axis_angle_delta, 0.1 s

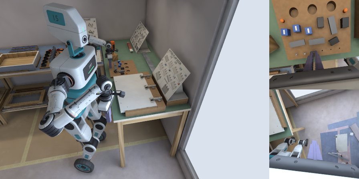R 379 -340 279, 0 0 -100, 0 -100 0, 0. L 77 590 18, 0 0 -100, 40 -92 0, 8. Base. Camera 636 -933 1028, -14 76 -64, 98 19 1

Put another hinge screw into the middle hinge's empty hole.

right position: 0.0 0.0 0.0
left position: 0.4 -0.4 2.6; rotation: -0.57 -0.15 -0.81 0.1; gripper: 0.0
base: 0.0 0.0 0.0
